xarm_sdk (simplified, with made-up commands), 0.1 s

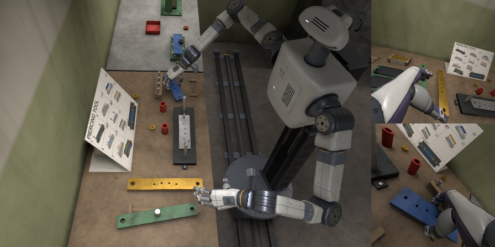R 462 -477 25, 1 0 -100, 100 9 1, 53, tips 15 12 125, 24 81 126, 7 81 126, -10 40 66, -21 39 59. L 519 252 228, 7 -77 -64, -100 -9 0, 96, tips 15 12 123, 21 -106 124, 4 -106 125, -13 -107 122, -28 -104 102. Base. Camera 788 676 1219, -21 -58 -79, -96 28 4
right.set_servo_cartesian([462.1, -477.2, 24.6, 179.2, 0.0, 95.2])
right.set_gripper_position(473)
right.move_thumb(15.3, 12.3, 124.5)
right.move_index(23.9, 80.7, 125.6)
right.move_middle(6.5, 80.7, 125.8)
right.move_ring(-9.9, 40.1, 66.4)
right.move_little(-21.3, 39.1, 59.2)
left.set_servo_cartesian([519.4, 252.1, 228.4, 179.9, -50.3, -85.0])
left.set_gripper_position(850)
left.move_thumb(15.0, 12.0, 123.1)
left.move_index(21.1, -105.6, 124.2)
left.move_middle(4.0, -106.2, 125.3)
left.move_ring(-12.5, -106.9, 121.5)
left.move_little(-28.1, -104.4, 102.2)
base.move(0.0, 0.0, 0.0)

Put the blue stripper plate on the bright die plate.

right.set_servo_cartesian([461.5, -477.3, 24.5, 179.2, 0.0, 95.2])
right.set_gripper_position(311)
right.move_thumb(18.8, 53.8, 112.0)
right.move_index(21.9, 60.4, 121.6)
right.move_middle(5.5, 61.4, 119.2)
right.move_ring(-9.9, 40.1, 63.9)
right.move_little(-20.9, 39.1, 56.2)
left.set_servo_cartesian([519.0, 252.2, 228.7, 180.0, -50.3, -85.0])
base.move(0.0, -0.1, 0.0)
